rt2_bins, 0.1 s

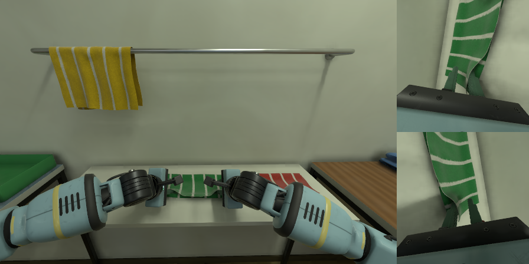R 702 -81 13, 75 22 -62, 64 0 77, 24. L 705 106 13, 74 -24 -63, -64 0 -77, 24. Base. Head 0 22. Camera 246 0 416, 93 0 -37, 0 -100 0

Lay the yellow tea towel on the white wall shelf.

0 126 128 128 128 128 128 200 126 128 129 128 128 128 200 128 128 128 128 128
